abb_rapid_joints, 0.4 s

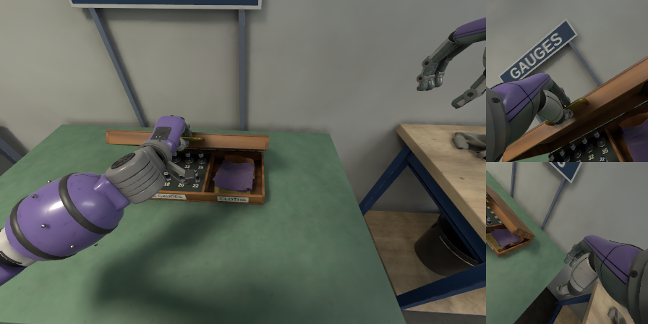R joints -7 112 32 105 -71 59 -171, 451 -326 409, 0 1 -100, 95 32 0, 46, tips 15 16 124, 21 78 125, 4 78 125, -12 77 122. L joints 37 49 -43 127 -11 -62 66, 518 179 227, 64 0 -77, -77 0 -64, 0, tips 14 -41 123, 21 -54 124, 4 -53 125, -13 -56 122. Torso joints 522. Base. Head 3 46. Camera 106 4 570, 70 3 -72, 5 -100 0
T_ROB_R: MoveAbsJ [-7.2,112.4,32.4,104.9,-71.4,58.6,-171.2], vmax, fine, tool0;
T_ROB_R: g_MoveTo 46.5;
T_ROB_R: Set_thumb [15.1,16.1,124.1];
T_ROB_R: Set_index [20.8,77.8,125.1];
T_ROB_R: Set_middle [3.8,77.5,125.1];
T_ROB_R: Set_ring [-12.1,77.4,121.8];
T_ROB_L: MoveAbsJ [37.4,49.3,-42.6,126.6,-11.2,-61.7,66.2], vmax, fine, tool0;
T_ROB_L: g_MoveTo 0.0;
T_ROB_L: Set_thumb [14.5,-40.5,123.3];
T_ROB_L: Set_index [20.7,-54.1,124.4];
T_ROB_L: Set_middle [4.2,-52.8,124.6];
T_ROB_L: Set_ring [-13.3,-56.5,121.6];
Set_torso [522.3];
Set_base [0.0,0.0,0.0];
Set_head [2.8,45.7];

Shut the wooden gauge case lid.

T_ROB_R: MoveAbsJ [-7.1,112.2,32.2,105.1,-71.5,58.7,-171.1], vmax, fine, tool0;
T_ROB_R: g_MoveTo 46.9;
T_ROB_R: Set_thumb [14.6,15.3,123.9];
T_ROB_R: Set_index [21.0,78.0,125.3];
T_ROB_R: Set_middle [4.1,77.3,125.3];
T_ROB_R: Set_ring [-12.6,77.9,122.6];
T_ROB_L: MoveAbsJ [31.8,50.2,-43.5,128.4,-19.4,-61.0,70.9], vmax, fine, tool0;
T_ROB_L: Set_thumb [17.4,-57.9,116.1];
T_ROB_L: Set_index [20.6,-46.5,122.0];
T_ROB_L: Set_middle [4.4,-45.5,120.8];
T_ROB_L: Set_ring [-12.6,-53.1,120.5];
Set_base [-0.1,0.0,0.0];
Set_head [2.9,45.8];
